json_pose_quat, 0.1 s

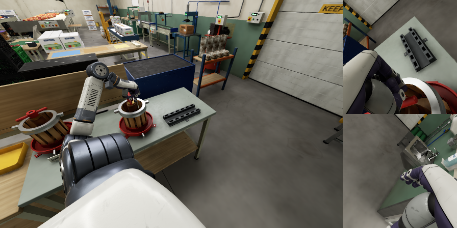R 491 -426 549, 0 0 -100, 100 0 0, 96, tips 15 -12 123, 21 106 124, 4 106 125, -13 107 122, -28 104 102. L 305 614 251, 8 -2 -100, -98 17 -8, 0, tips 21 -44 80, 18 -47 124, 6 -44 75, -10 -40 66, -22 -38 60. Head 50 43. Camera 104 64 649, 48 56 -68, 76 -65 0
{"right": {"position": [0.491, -0.426, 0.549], "rotation": [0.000, 0.707, 0.707, 0.000], "gripper": 0.096, "thumb": [0.015, -0.012, 0.123], "index": [0.021, 0.106, 0.124], "middle": [0.004, 0.106, 0.125], "ring": [-0.013, 0.107, 0.122], "little": [-0.028, 0.104, 0.102]}, "left": {"position": [0.305, 0.614, 0.251], "rotation": [0.024, -0.645, 0.763, -0.033], "gripper": 0.000, "thumb": [0.021, -0.044, 0.080], "index": [0.018, -0.047, 0.124], "middle": [0.006, -0.044, 0.075], "ring": [-0.010, -0.040, 0.066], "little": [-0.022, -0.038, 0.060]}, "head": [0.865, 0.742]}

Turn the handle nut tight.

{"right": {"position": [0.491, -0.426, 0.548]}, "left": {"position": [0.277, 0.621, 0.249], "rotation": [0.026, -0.645, 0.763, -0.032], "thumb": [0.021, -0.044, 0.081], "index": [0.017, -0.048, 0.125], "middle": [0.006, -0.044, 0.074], "ring": [-0.010, -0.040, 0.067], "little": [-0.022, -0.038, 0.061]}, "head": [0.863, 0.742]}
